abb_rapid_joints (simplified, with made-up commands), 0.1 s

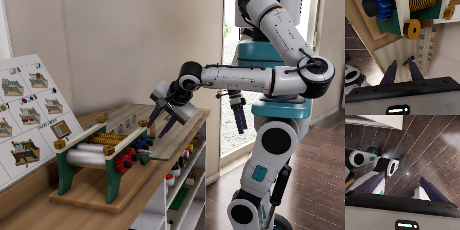R joints 55 57 -124 104 -111 40 -129, 163 -278 616, -30 14 -94, 4 -99 -16, 128. L joints -46 33 41 121 79 -62 68, 318 408 831, 58 -33 -75, 80 4 60, 40. Torso joints 388. Base. Camera -109 1269 1175, 38 -88 -30, -92 -39 -2
T_ROB_R: MoveAbsJ [54.7,57.1,-124.2,103.9,-111.4,39.7,-128.7], v10, fine, tool0;
T_ROB_R: g_MoveTo 128.0;
T_ROB_L: MoveAbsJ [-46.0,32.7,40.7,120.8,78.5,-61.9,67.8], v10, fine, tool0;
T_ROB_L: g_MoveTo 39.8;
Set_torso [387.8];
Set_base [0.0,0.0,0.0];

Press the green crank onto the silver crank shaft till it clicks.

T_ROB_L: MoveAbsJ [-37.1,45.2,31.8,120.2,71.9,-67.8,85.2], v500, fine, tool0;
